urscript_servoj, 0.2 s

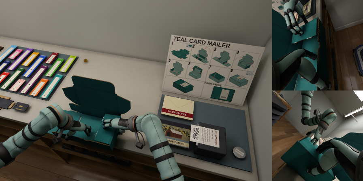R joints 41 41 -28 93 128 -78 -39, 475 -93 904, -1 45 -90, -1 90 45, 55, tips 13 5 104, 18 72 105, 3 74 105. L joints 42 17 -31 111 89 -139 60, 417 56 872, -21 27 -94, -63 70 34, 81, tips 13 6 102, 18 -88 104, 3 -90 105. Torso joints 238. Base. Camera 181 -302 1617, 59 19 -79, 27 -96 -2
servoj([0.7192, 0.7214, -0.4914, 1.6147, 2.2316, -1.3677, -0.6842]) # right
rq_move(81) # right
set_thumb([0.013, 0.005, 0.104]) # right
set_index([0.018, 0.072, 0.105]) # right
set_middle([0.003, 0.074, 0.105]) # right
servoj([0.7308, 0.2924, -0.5354, 1.9319, 1.5451, -2.4248, 1.0528]) # left
rq_move(0) # left
set_thumb([0.013, 0.006, 0.102]) # left
set_index([0.018, -0.088, 0.104]) # left
set_middle([0.003, -0.090, 0.105]) # left
set_torso([0.238])
set_base([0.000, 0.000, 0.0000])

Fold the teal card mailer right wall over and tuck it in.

servoj([0.8013, 0.7488, -0.5936, 1.6481, 2.0976, -1.3745, -0.5480]) # right
rq_move(105) # right
set_thumb([0.013, 0.010, 0.104]) # right
set_index([0.018, 0.070, 0.105]) # right
set_middle([0.003, 0.072, 0.105]) # right
servoj([0.7294, 0.2914, -0.5433, 1.9013, 1.5660, -2.4294, 1.0463]) # left
set_thumb([0.012, 0.006, 0.103]) # left
set_index([0.018, -0.089, 0.104]) # left
set_middle([0.004, -0.092, 0.106]) # left
